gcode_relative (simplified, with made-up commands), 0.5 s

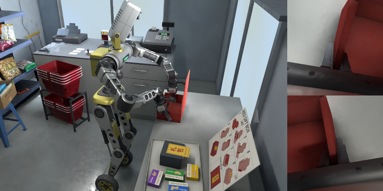R 467 -142 884, 50 -1 -86, 3 -100 2, 10. L 458 99 886, 21 1 -98, 1 -100 -1, 9. Base. Camera 682 -1457 1801, -25 83 -49, 96 30 1

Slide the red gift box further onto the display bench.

T1 G91 G1 X13.0 Y12.6 Z3.2 A0.2 B0.1 C0.3 S8.3
T2 G91 G1 X10.5 Y12.5 Z0.0 A0.1 B0.0 C0.2 S7.4
